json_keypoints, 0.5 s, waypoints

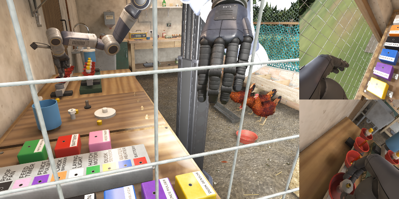R 519 -390 951, 1 0 -100, -18 -98 0, 23, tips 13 27 124, 24 65 125, 6 64 124, -10 42 56, -22 41 51. L 322 552 1110, 0 0 -100, -77 -64 0, 96, tips 15 12 123, 21 -106 124, 4 -106 125, -13 -107 122, -28 -104 102. Base. Camera 578 802 1221, -43 -82 -38, -88 47 -2
{"right": {"points": [517.9, -390.1, 1071.5, 522.4, -368.7, 951.6, 514.7, -410.5, 951.4], "thumb": [13.4, 26.9, 123.8], "index": [23.8, 64.7, 125.0], "middle": [5.9, 64.2, 124.4], "ring": [-10.2, 41.6, 56.3], "little": [-21.7, 41.4, 50.9]}, "left": {"points": [322.4, 551.9, 1229.8, 277.6, 514.7, 1109.9, 366.6, 589.1, 1109.7], "thumb": [15.0, 12.0, 123.1], "index": [21.1, -105.7, 124.2], "middle": [4.0, -106.2, 125.3], "ring": [-12.5, -106.9, 121.5], "little": [-28.1, -104.4, 102.2]}, "base": [0.0, 0.0, 0.000]}

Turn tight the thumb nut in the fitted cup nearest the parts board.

{"right": {"points": [519.4, -388.3, 1072.9, 523.4, -375.3, 952.9, 515.5, -401.8, 952.9], "thumb": [16.6, 35.5, 122.3], "index": [22.9, 60.2, 124.1], "middle": [5.9, 60.9, 124.0], "ring": [-10.1, 43.5, 55.4], "little": [-21.0, 40.6, 51.7]}, "left": {"points": [322.3, 551.5, 1229.8, 277.5, 514.3, 1109.9, 366.5, 588.7, 1109.7]}, "base": [0.1, 0.0, 0.000]}
